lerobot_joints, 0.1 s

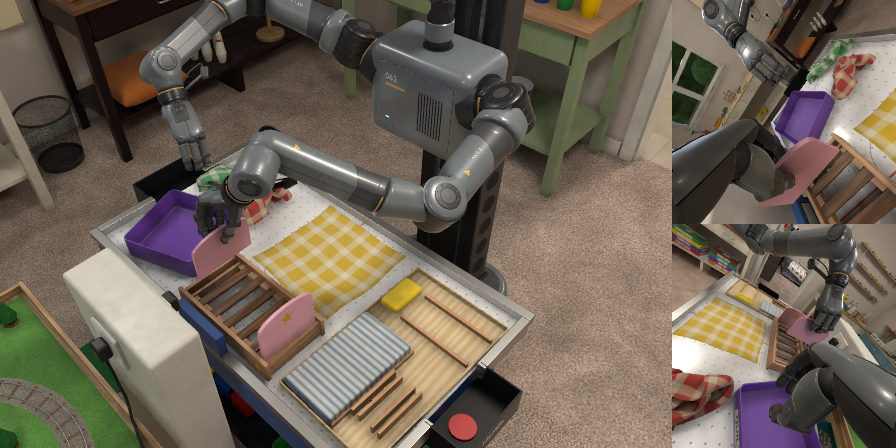R joints 104 94 -114 90 -33 62 107, 540 -299 204, -1 0 -100, 37 93 0, 24, tips 17 26 123, 25 67 125, 6 67 124, -14 67 121. L joints 74 25 -40 75 79 -77 -44, 665 -55 207, 29 0 -96, 6 100 2, 4, tips 17 -37 123, 24 -58 124, 6 -57 124, -13 -56 121. Torso joints 510. Base. Camera 1115 751 1070, -50 -52 -69, -70 72 -4
{"right_j1.pos": 104.5, "right_j2.pos": 93.8, "right_j3.pos": -114.2, "right_j4.pos": 89.7, "right_j5.pos": -32.9, "right_j6.pos": 62.0, "right_j7.pos": 107.0, "right_grip.pos": 25, "right_thumb_x.pos": 17.2, "right_thumb_y.pos": 26.3, "right_thumb_z.pos": 123.4, "right_index_x.pos": 25.3, "right_index_y.pos": 66.6, "right_index_z.pos": 124.7, "right_middle_x.pos": 5.6, "right_middle_y.pos": 66.8, "right_middle_z.pos": 124.4, "right_ring_x.pos": -14.4, "right_ring_y.pos": 67.0, "right_ring_z.pos": 121.0, "left_j1.pos": 73.8, "left_j2.pos": 25.0, "left_j3.pos": -39.8, "left_j4.pos": 75.2, "left_j5.pos": 79.2, "left_j6.pos": -77.5, "left_j7.pos": -43.5, "left_grip.pos": 4, "left_thumb_x.pos": 16.8, "left_thumb_y.pos": -37.3, "left_thumb_z.pos": 123.2, "left_index_x.pos": 24.5, "left_index_y.pos": -57.7, "left_index_z.pos": 124.2, "left_middle_x.pos": 5.6, "left_middle_y.pos": -57.3, "left_middle_z.pos": 124.0, "left_ring_x.pos": -13.3, "left_ring_y.pos": -55.5, "left_ring_z.pos": 120.8, "t1.pos": 509.7, "forward.pos": 0.0, "left.pos": 0.0, "turn_left.pos": 0.0}

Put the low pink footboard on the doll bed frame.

{"right_j1.pos": 104.5, "right_j2.pos": 93.8, "right_j3.pos": -114.2, "right_j4.pos": 89.7, "right_j5.pos": -32.8, "right_j6.pos": 62.0, "right_j7.pos": 107.0, "right_grip.pos": 25, "right_thumb_x.pos": 17.3, "right_thumb_y.pos": 26.2, "right_thumb_z.pos": 123.4, "right_index_x.pos": 25.4, "right_index_y.pos": 66.5, "right_index_z.pos": 124.8, "right_middle_x.pos": 5.6, "right_middle_y.pos": 66.1, "right_middle_z.pos": 124.0, "right_ring_x.pos": -14.2, "right_ring_y.pos": 66.8, "right_ring_z.pos": 120.9, "left_j1.pos": 75.2, "left_j2.pos": 19.5, "left_j3.pos": -42.3, "left_j4.pos": 69.9, "left_j5.pos": 76.7, "left_j6.pos": -73.8, "left_j7.pos": -43.6, "left_grip.pos": 0, "left_thumb_x.pos": 17.1, "left_thumb_y.pos": -47.6, "left_thumb_z.pos": 120.0, "left_index_x.pos": 23.4, "left_index_y.pos": -50.1, "left_index_z.pos": 121.4, "left_middle_x.pos": 5.6, "left_middle_y.pos": -55.1, "left_middle_z.pos": 123.0, "left_ring_x.pos": -13.6, "left_ring_y.pos": -53.9, "left_ring_z.pos": 120.3, "t1.pos": 509.7, "forward.pos": 0.0, "left.pos": 0.0, "turn_left.pos": 0.0}
